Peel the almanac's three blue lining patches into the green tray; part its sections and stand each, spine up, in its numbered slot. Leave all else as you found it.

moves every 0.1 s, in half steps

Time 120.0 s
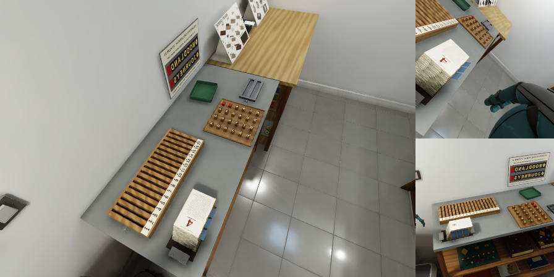C554 R477659232500600500553500585081t513490603i518589604m503590605e395625177

R502500501
B500499502
B499495506
B498489513
B498483520
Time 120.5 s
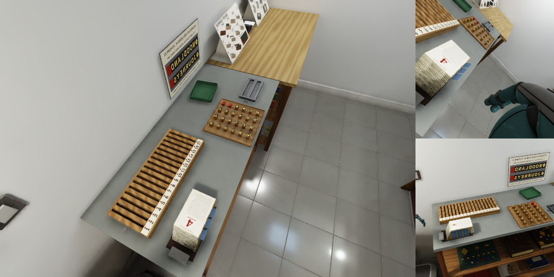C554 R478659232500600500551500586081t513490603i518589604m503590605e397625176

B497478526
B496473532
B496467539
B496462546
B495457551
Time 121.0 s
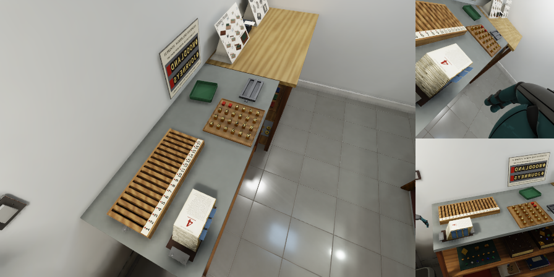C554 R484659235500600500539500592081t513490603i518589604m503590605e410625168

B495453556
B495448562
B495444567
B494440571
B494437575
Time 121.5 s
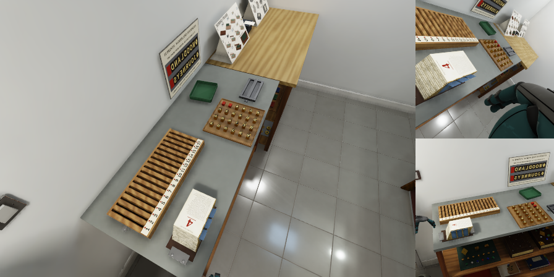C554 R495659241500600500517500598081t513490603i518589604m503590605e437625160

B494434579
B494431582
B494429584
B494427586
B494426589
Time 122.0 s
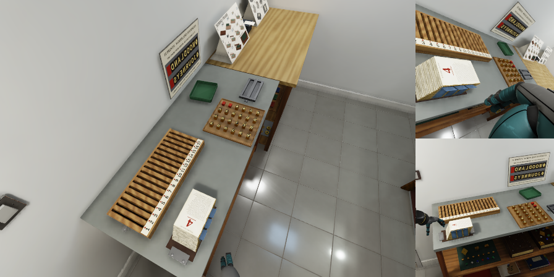C554 R507659252500600500488500599081t513490603i518589604m503590605e475625157

B494425590
B495424591
B495423591
B494424591
B494425589
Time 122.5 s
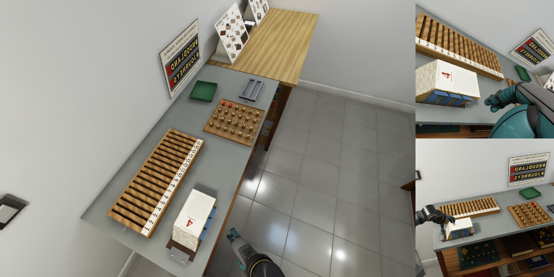C554 R515659267500600500457500590081t513490603i518589604m503590605e514625167

B494426588
B494427586
B494429585
B494432582
B495434578
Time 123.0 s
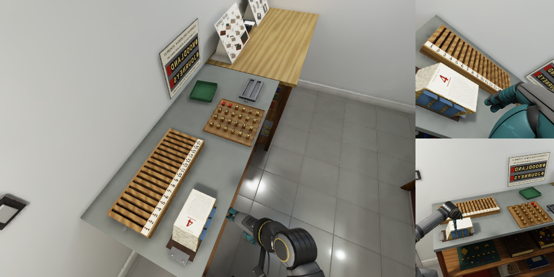C554 R517659283500600500432500573081t513490603i518589604m503590605e547625188

B495437574
B495441570
R497500501 B494445566
B494449561
B495453556
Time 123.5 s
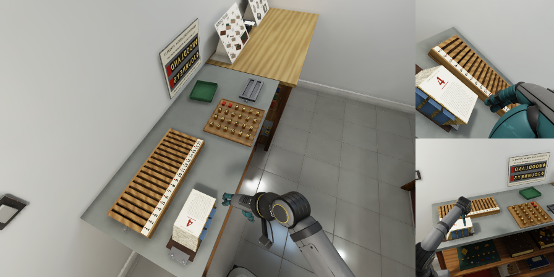C554 R516659296500600500417500555081t513490603i518589604m503590605e568625211

B496458550
B496463545
B496468539
B496473532
B497479525
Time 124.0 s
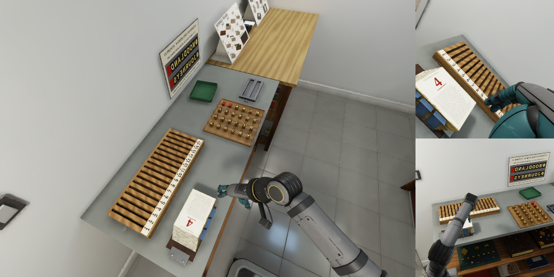C554 R514659304500600500410500543081t513490603i518589604m503590605e578625228

B498485519
B499490512
B499495506
B500495501
B502489500
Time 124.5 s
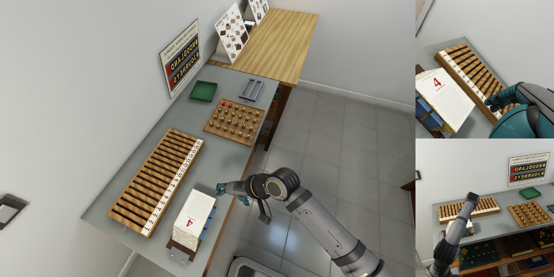C554 R513659305500600500408500540081t513490603i518589604m503590605e580625233

B505479500
B507469500
B509460500
B510452500
B511445500
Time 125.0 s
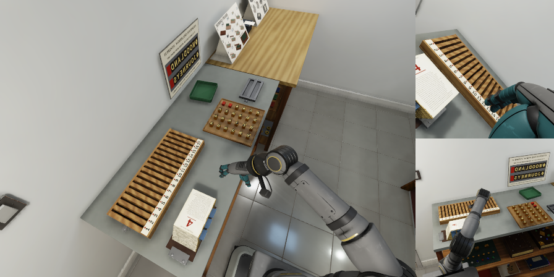C554 R517659324500600500408500540081t513490603i518589604m503590605e583625250

B512439500
B514435500
B515431501
B515428501
B515427501
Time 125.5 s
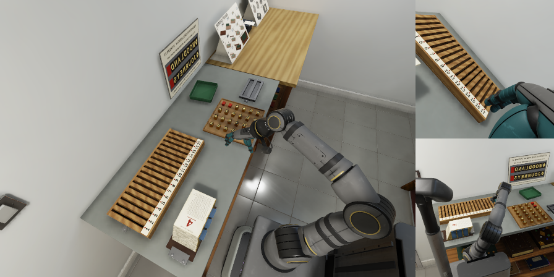C554 R524659359500600500408500540081t513490603i518589604m503590605e590625283

B515428500
B515430500
B515432500
B514436501
B512442501
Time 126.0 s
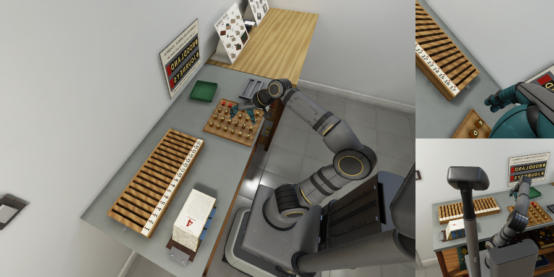C554 R531659394500600500408500540081t513490603i518589604m503590605e597625319

B511449500
B509456500
B508464500
B505473500
B504483500
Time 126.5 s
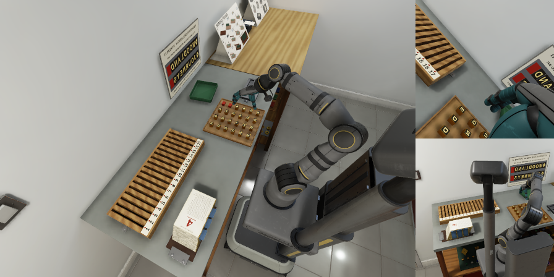C554 R535659414500600500408500540081t513490603i518589604m503590605e602625340

B502492500
hold
hold
hold
hold
E501500
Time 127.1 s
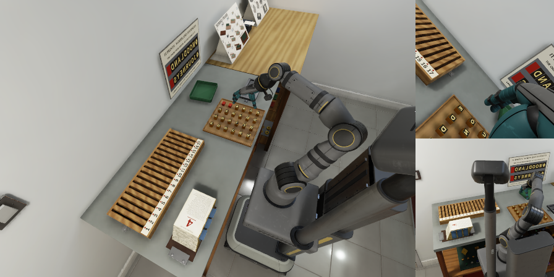C554 R535659414500600500408500540081t513490603i518589604m503590605e602625342

E517497
E544492
E574486
E591483
E585484
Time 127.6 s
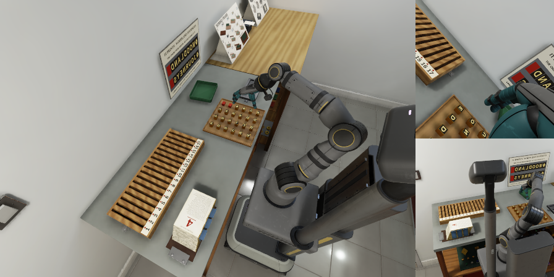C554 R535659414500600500408500540081t513490603i518589604m503590605e602625342

E558489
hold
hold
hold
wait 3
B500499500
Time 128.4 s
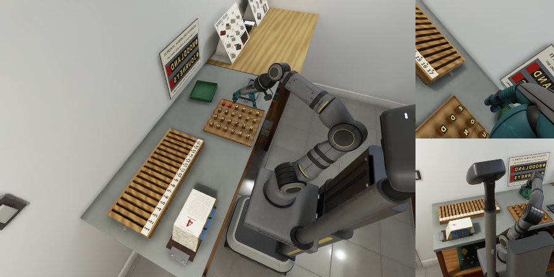C554 R535659414500600500408500540081t513490603i518589604m503590605e602625342

B499490497
B496475493
B494462489
B494457487
B495464489
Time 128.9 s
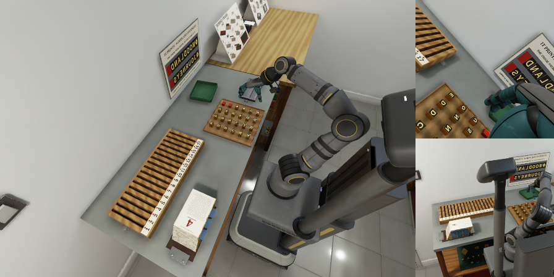C554 R544659427500600500409500542081t513490603i518589604m503590605e609625353

B497479494
hold
hold
hold
hold
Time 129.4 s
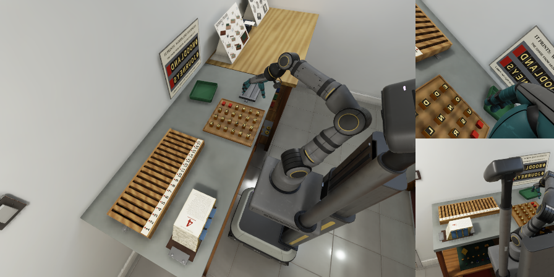C554 R547659431500600500410500543081t513490603i518589604m503590605e612625357

hold
hold
hold
R498494501e500494500
R498478501e500478500
R498460501e500460500
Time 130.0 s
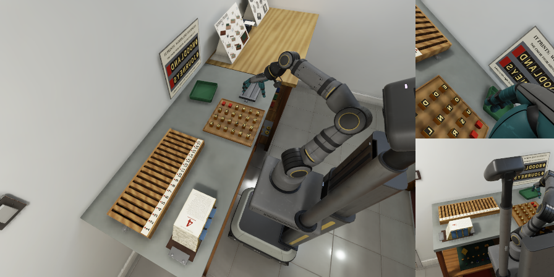C554 R548657432500600500410500543081t513490603i518589604m503590605e612624357

R498442501e498446501
R498434501e498442501
R498432501e498442501
R498442501e500444500
R499460503e502450499
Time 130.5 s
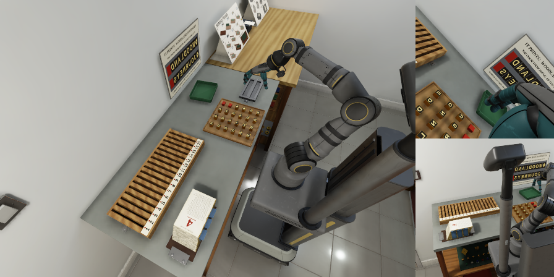C554 R548645432500600500410500543081t513490603i518589604m503590605e612613357

hold
hold
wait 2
Rt500502501i500498501m500497500
Rt500508501i500492501m500492500
Rt500511501i500489501m500488500
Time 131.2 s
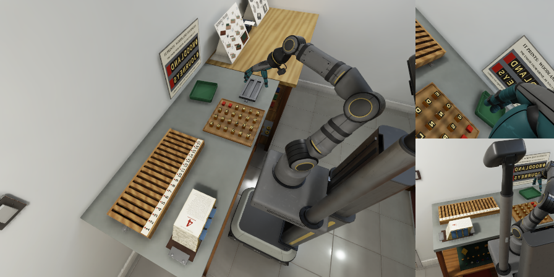C554 R548643432500600500410500543081t513492604i518586605m503587605e612609357

Rt500512500i500488500m500488500
Rt500512500i500489500m500488500
Rt500512500i500489500m500488500
Rt500514500i500488500m500488500
Rt500513500i500489500m500488500
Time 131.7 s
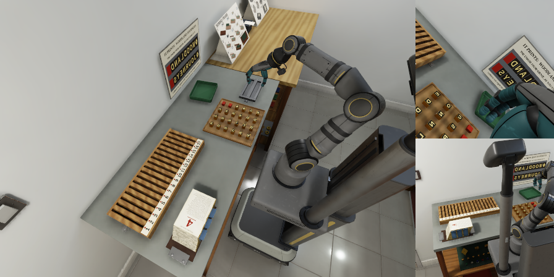C554 R548643432500600500410500543044t513511605i518567606m503568605e612609357

Rt500511500i500488500m500488500
Rt500508500i500494500m500495500
Rt500503500i500495500m500495500
Rt500499500m500499500
Rt500505499i500494499m500496499
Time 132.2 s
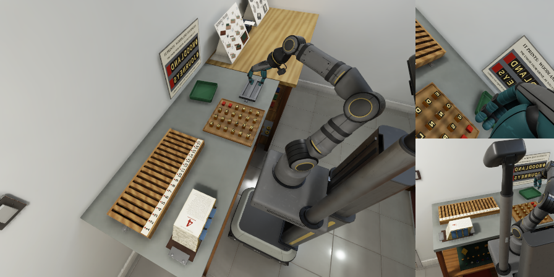C554 R548643432500600500410500543023t513521605i518556606m504557605e612609357

Rt500502500i500499500m500499500
Rt500506499i500497499m500498499
Rt500499500i500502500m500501500
Rt500499500
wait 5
R496500502
hold
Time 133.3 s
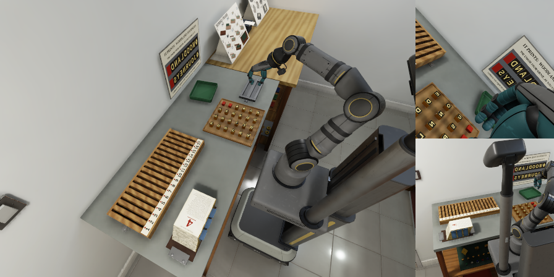C554 R548643432500600500410500543020t513523604i518555605m504556605e612609357

hold
hold
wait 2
R493500499499502503500
R486498498497504508500
R475498494495506513500e497498493
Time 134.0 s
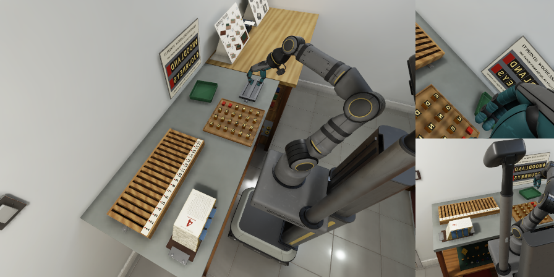C554 R546643431498600499410499544020t513523604i518555605m504556605e612609357

R467498491492510521500e494496487
R457498489491514527500e491494482
R448498489487520533500e491494480
R442496490483526539500e490494478
R439498493479532545500e488494475
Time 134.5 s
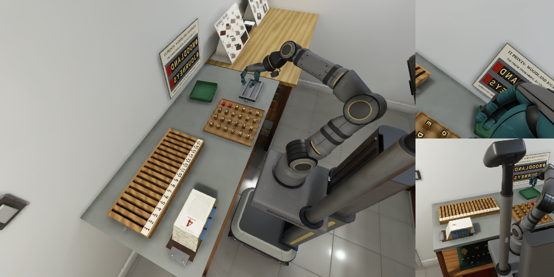C554 R537643429477597493418485555020t513523604i518555605m504556605e610608354

R440498500475540550500e484492472
R447502510470550554500e482492471
R457506522465560557500e479492470
R472516535459570559500e476492472
R493530550455582559500e471492472
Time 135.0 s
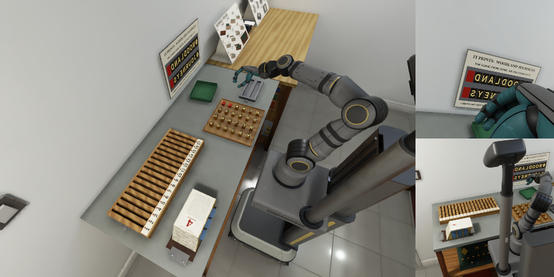C554 R526643432439579489453475585020t513523604i518555605m504556605e606606348

R518552560450594557500e469490473
R538578562449604551500e464490475
R532602540457598531500e457490479
R503612505467582509500e453490485
R459604471469574506500
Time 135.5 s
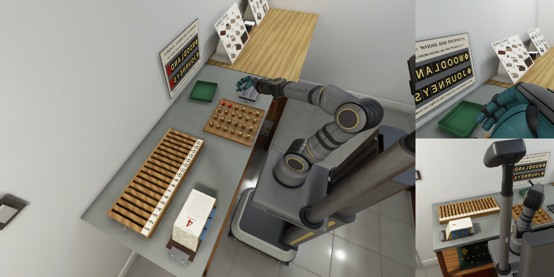C554 R529659440422561515518499598020t513523604i518555605m503556605e599604344

R429584448469576519500
R420568429469582537500e450492511
R427550417475584550500e451494512
R437530410482580560500e453494509
R439512400490574567500e457496512
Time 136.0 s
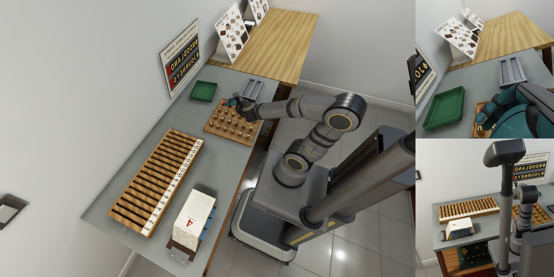C554 R515670427424544548562528573020t513523604i518555605m503556605e589603345

R417504382498552561500e447496519
R384510354500524542500e429500527
R361518323500498522500
R359528297494482510500
R379528278486476507500e413514537
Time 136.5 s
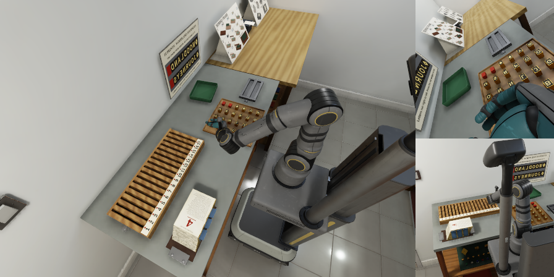C554 R492672395422527556562544565020t513523604i518555605m504556605e576603351

R408526269478476506500e419518534
R439516270471478505500e426520535
R467504277466482503500e431524533
R492490287462484500500e438524532
R512478302458488500500e441528530
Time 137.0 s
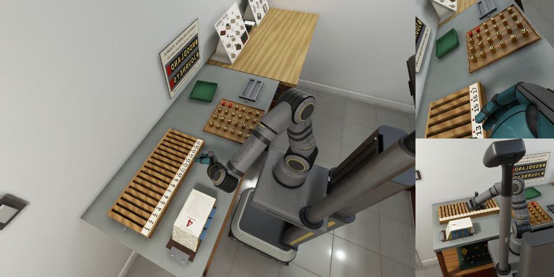C554 R482675349415535540553558561020t513523604i518555605m503556605e560607357

R529476314444500502500e441530530
R541482330427518506500e441534530
R549490351418534504500e444536527
R550492372418542499500e449536522
R548490391426546493500e455534517
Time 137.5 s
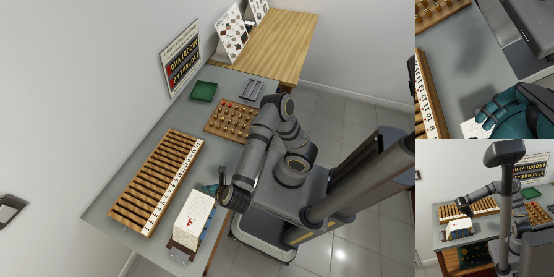C554 R491672317420550533558580518020t513523604i518555605m503556605e549613362

R545488408435544489500e460530514
R542484425446540488500e468528511
R538484440456532487500e474524510
R531484454465526488500e479520508
R522488467475520490500e485514505
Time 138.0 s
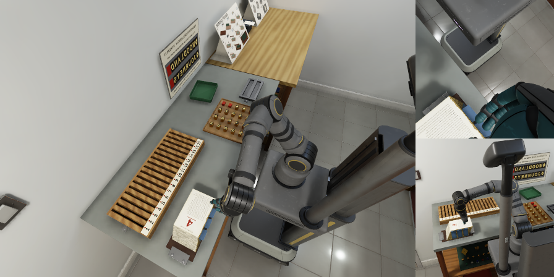C554 R500670303433567531563574477020t513523604i518555605m504556605e543619364

R513490481483512492500
hold
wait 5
R502498504
hold
hold
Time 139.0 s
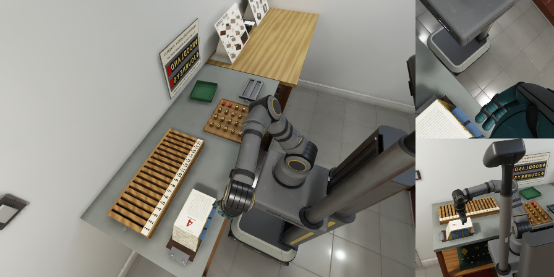C554 R501669301436571530564571470020t513523604i518555605m504556605e541620365

hold
hold
R502518504
R504538503
R503568505500502500500
R501590506
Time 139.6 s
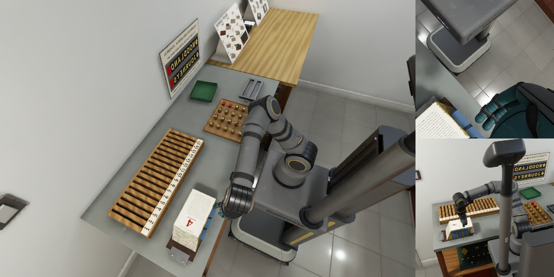C554 R501676301436570530564571470020t513523604i518555605m503556605e541620365

R498606510
R494610512e474528506
R488594512
R485574511
R484550512
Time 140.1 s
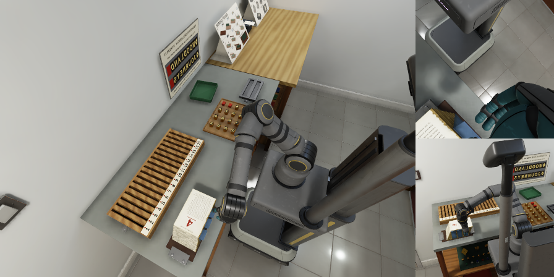C554 R500695303436571531564571470020t513523604i518555605m504556605e537625366

R485532510t500502500i500498500m500498500
R488518508t500504500i500496500m500496500
R492510506t500504500i500496500m500496500
Rt500504500i500495500m500496500
Rt500504500i500495500m500496500
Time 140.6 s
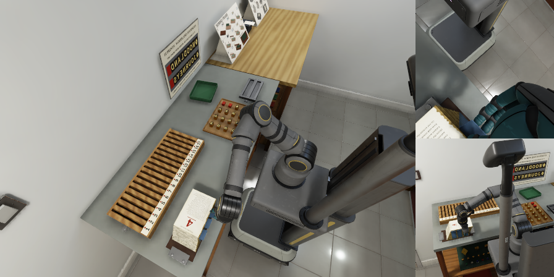C554 R498699304436571530564571470011t513528604i518551605m504552605e535627366

Ri500495500m500496500
Rt500504500i500495500m500495500
Rt500504500i500495500m500495500
Rt500504500i500495500m500495500
R503498501t500504500m500495500
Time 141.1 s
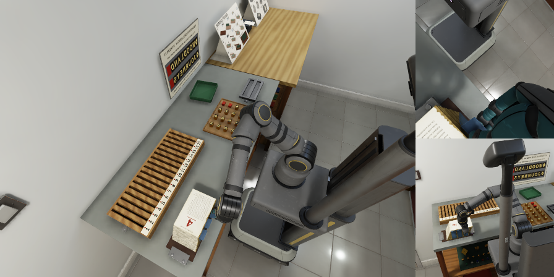C554 R498699304436571530564571470000t513532605i518544606m504545605e535627366

R508498498t500501500m499500500
R519494493t500504498i500496498m500500499
R532490487t501509496i499494497m500499498
R545478492501496497500t501511496i499493497m501497499
R553462508504492494500t501509497m500497499
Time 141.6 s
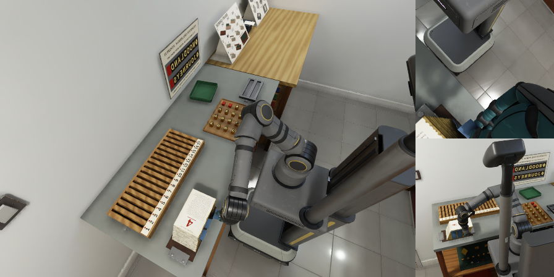C554 R503697302436571530564571471000t513534604i518543605m503545605e536625366

R556450540507482488500e529486542
R559442574512470479500m500497498e535494570
R559444605516458473500e540508589
R551452626520450468500e543518599
R538462641521448466500e546530602
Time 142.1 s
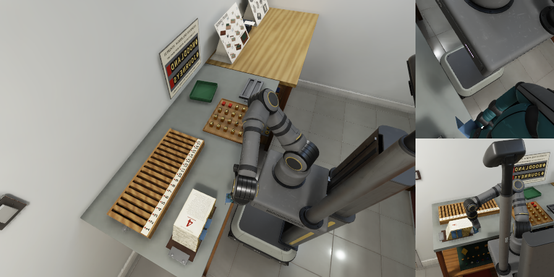C554 R514687318441578522579561494000t513534604i518543605m503544605e543624379

R526470647521450466500e548536597
R515478652520452468500e561528586
R508482653520452468500e581504568
R502488654521454470500e597480547
R497490652519456471500e605466525
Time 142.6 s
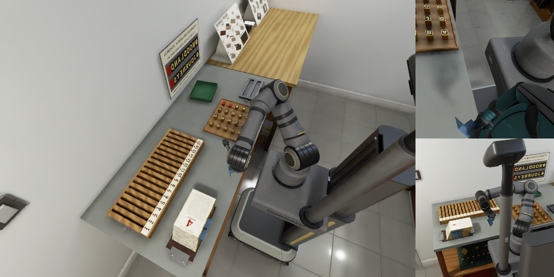C554 R517683348452587515586542529000t513534604i518543605m503544605e557628395

R492494652519458471500e604460508
R488494652518460472500e596456492
R484496654518460474500e585454478
R482498653517460474500e572452466
R480500653517462474500e555462467
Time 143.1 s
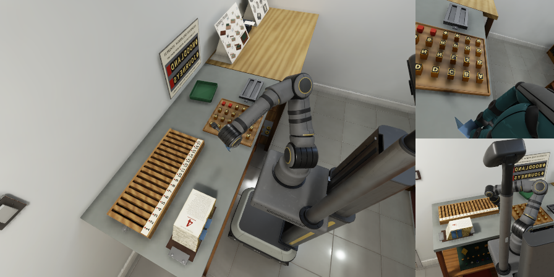C554 R515683377465593514580522556000t513534604i518543605m503544605e575620395

R477500653517462474500e536482483
R475502653516464477500e521500501
R474502654516464477500
R473504652517464479500
R473506652517464479500
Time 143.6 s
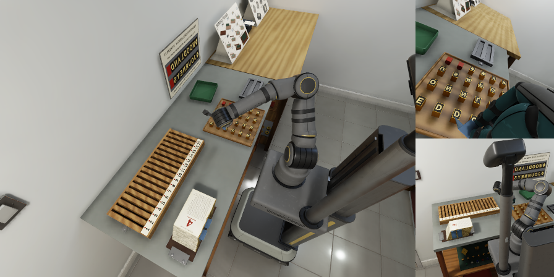C554 R510683407477596516565503576000t513534604i518543605m503544605e580619394

R472508651517466479500
R472510651515466480500
R470512651515466480500
R470512651515466480500e483534530
R469514650515468480500e479540534
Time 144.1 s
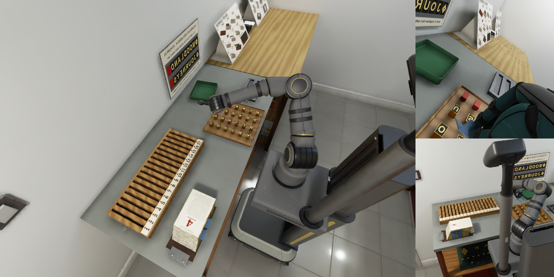C554 R505685436486597520546488588000t513534604i518543605m503544605e578623398

R469516650515468480500e476544534
R468520648516470482500e471548532
R468522648516470482500e468552531
R468526648514470482500
R468528648514470482500
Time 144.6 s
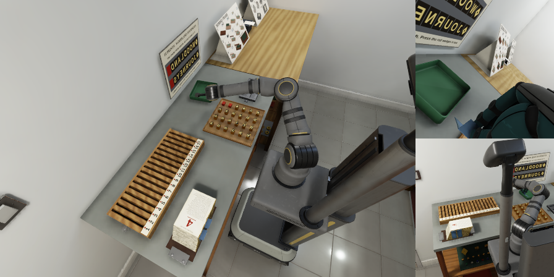C554 R499689465494596526525476594000t513534604i518543605m503544605e572633405

R467534646514472482500
R467538644513474485500
R469542634513476485500
R473544621510480489500
R478542599509484491500
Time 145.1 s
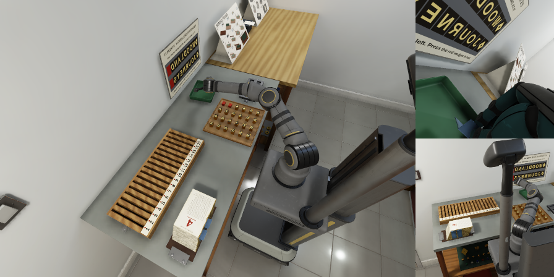C554 R493697492499595532506468595000t513534604i518543605m503544605e560648409

R484536574506488495500
R488528550505492496500
R494516529
hold
R500502504
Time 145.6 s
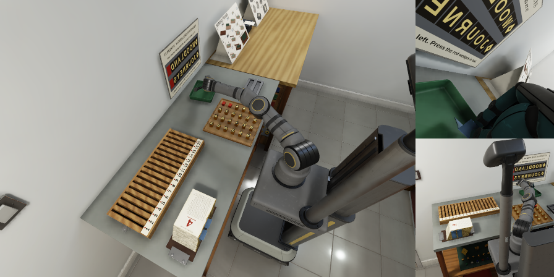C554 R491701500500594534502466594000t513534604i518543605m503544605e552659407

hold
R500500500502500499500
hold
hold
R506520490
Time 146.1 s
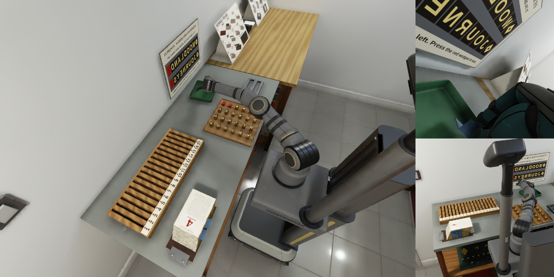C554 R491701500500594534501466594000t513534604i518543605m503544605e552659407

R511540481
R514554478
R509554482
R505548487
R500542487
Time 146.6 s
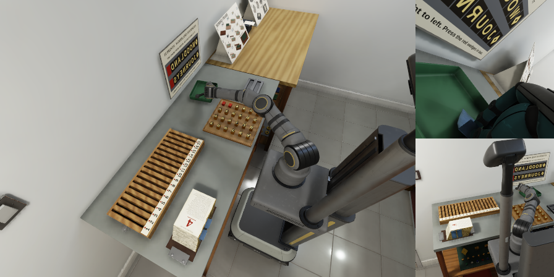C554 R493711497500594535501465594000t513534604i518543605m503544605e556659409

R499532489
R500522491t501506498i500494498m500499500
R500514496t500502499i500498499
Rt500499500i500501500m500501500
Ri500502500m500501500
